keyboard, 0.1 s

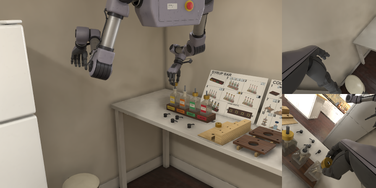R 223 503 1902, -1 100 0, -65 -1 -76, 29, tips 15 23 124, 22 68 126, 5 67 125, -12 43 55, -28 40 50. L -350 307 1619, 0 100 0, 43 0 -90, 96, tips 15 12 123, 26 -105 124, 5 -106 125, -16 -106 122, -40 -102 103. Base. Camera 703, -1 29 96, 100 4 0

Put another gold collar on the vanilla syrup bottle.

R> f6 x15 thumb 2 1 -1 middle 0 1 1
